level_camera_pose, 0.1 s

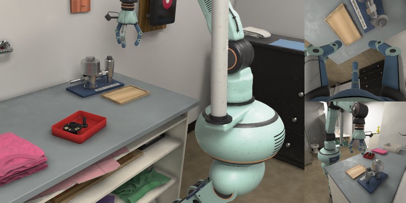R -95 370 1545, 0 100 -1, 21 1 98, 74, tips 0 -45 146, 39 23 146, -39 23 147. Base. Camera 607, 3 39 92, 100 -7 0
R476592636500600499521501598074t500500500i500500500m500500500 B500500500

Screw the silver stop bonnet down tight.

done
